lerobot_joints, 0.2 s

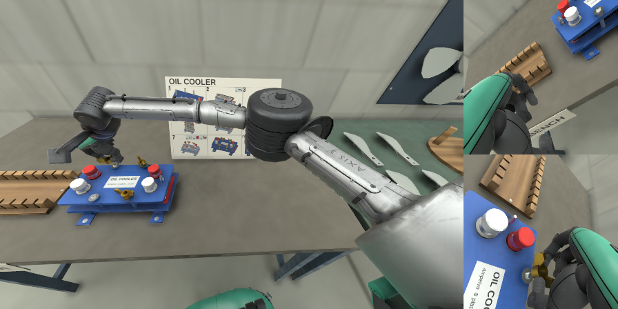R joints 98 -8 -92 62 74 -53 10, 543 227 955, 18 -10 -98, 46 89 -1, 6, tips 18 32 106, 19 61 108, 7 45 63, -10 42 56, -22 42 51. L joints -22 38 65 131 76 -96 -15, 301 463 979, 0 0 -100, -99 17 0, 27, tips 16 -18 107, 16 -76 108, 7 -43 74, -10 -40 66, -22 -39 60. Torso joints 239. Base. Head -15 36. Camera 141 -23 1296, 70 -21 -69, -26 -97 3
{"right_j1.pos": 98.2, "right_j2.pos": -7.9, "right_j3.pos": -92.5, "right_j4.pos": 62.1, "right_j5.pos": 74.4, "right_j6.pos": -53.4, "right_j7.pos": 9.6, "right_grip.pos": 6, "right_thumb_x.pos": 17.7, "right_thumb_y.pos": 31.9, "right_thumb_z.pos": 106.1, "right_index_x.pos": 18.7, "right_index_y.pos": 61.1, "right_index_z.pos": 107.8, "right_middle_x.pos": 6.7, "right_middle_y.pos": 45.0, "right_middle_z.pos": 62.9, "right_ring_x.pos": -10.4, "right_ring_y.pos": 42.0, "right_ring_z.pos": 55.9, "right_little_x.pos": -22.0, "right_little_y.pos": 42.3, "right_little_z.pos": 50.9, "left_j1.pos": -21.8, "left_j2.pos": 38.4, "left_j3.pos": 65.2, "left_j4.pos": 130.5, "left_j5.pos": 75.9, "left_j6.pos": -96.0, "left_j7.pos": -15.1, "left_grip.pos": 28, "left_thumb_x.pos": 15.7, "left_thumb_y.pos": -17.7, "left_thumb_z.pos": 106.6, "left_index_x.pos": 16.1, "left_index_y.pos": -76.3, "left_index_z.pos": 107.8, "left_middle_x.pos": 6.6, "left_middle_y.pos": -43.4, "left_middle_z.pos": 74.2, "left_ring_x.pos": -9.8, "left_ring_y.pos": -40.0, "left_ring_z.pos": 65.8, "left_little_x.pos": -21.7, "left_little_y.pos": -38.8, "left_little_z.pos": 59.9, "t1.pos": 239.4, "forward.pos": 0.0, "left.pos": 0.0, "turn_left.pos": 0.0, "pan.pos": -15.1, "tilt.pos": 36.0}

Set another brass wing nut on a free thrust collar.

{"right_j1.pos": 97.2, "right_j2.pos": -7.7, "right_j3.pos": -92.6, "right_j4.pos": 62.4, "right_j5.pos": 73.1, "right_j6.pos": -52.8, "right_j7.pos": 9.9, "right_grip.pos": 0, "right_thumb_x.pos": 17.9, "right_thumb_y.pos": 39.0, "right_thumb_z.pos": 102.7, "right_index_x.pos": 20.0, "right_index_y.pos": 52.1, "right_index_z.pos": 103.5, "right_middle_x.pos": 6.7, "right_middle_y.pos": 45.0, "right_middle_z.pos": 62.8, "right_ring_x.pos": -10.6, "right_ring_y.pos": 42.2, "right_ring_z.pos": 55.8, "right_little_x.pos": -21.4, "right_little_y.pos": 41.5, "right_little_z.pos": 51.5, "left_j1.pos": -21.8, "left_j2.pos": 38.5, "left_j3.pos": 65.3, "left_j4.pos": 130.6, "left_j5.pos": 76.0, "left_j6.pos": -96.0, "left_j7.pos": -15.1, "left_grip.pos": 29, "left_thumb_x.pos": 15.8, "left_thumb_y.pos": -17.7, "left_thumb_z.pos": 106.6, "left_index_x.pos": 16.0, "left_index_y.pos": -76.2, "left_index_z.pos": 107.8, "left_middle_x.pos": 6.6, "left_middle_y.pos": -43.5, "left_middle_z.pos": 73.6, "left_ring_x.pos": -9.8, "left_ring_y.pos": -40.2, "left_ring_z.pos": 65.3, "left_little_x.pos": -21.5, "left_little_y.pos": -38.7, "left_little_z.pos": 59.9, "t1.pos": 239.3, "forward.pos": -0.1, "left.pos": 0.0, "turn_left.pos": 0.0, "pan.pos": -15.1, "tilt.pos": 36.0}
